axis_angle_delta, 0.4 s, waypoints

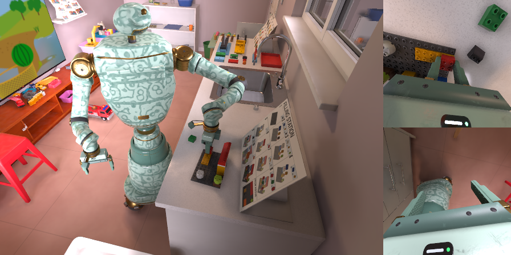R 362 -241 335, 0 0 -100, 0 -100 0, 110. L 451 286 467, 1 0 -100, -86 52 0, 31. Base. Camera 1136 41 1196, -75 17 -64, 22 98 1

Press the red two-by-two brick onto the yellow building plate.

right position: 0.0 0.0 0.0
left position: 0.0 0.0 -1.3; rotation: 0.66 -0.75 -0.04 0.2; gripper: 2.1
base: 0.0 0.0 0.0
